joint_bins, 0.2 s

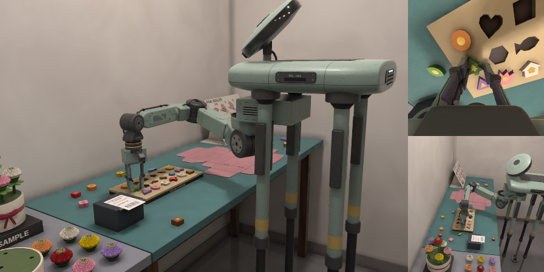R joints 27 102 -85 115 103 -89 113, 594 233 845, 0 0 -100, -41 -91 0, 32. Torso joints 590. Base. Camera -382 1212 1331, 54 -81 -22, -83 -55 -2

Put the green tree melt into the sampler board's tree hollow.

128 128 128 128 128 128 128 60 128 128 128 128
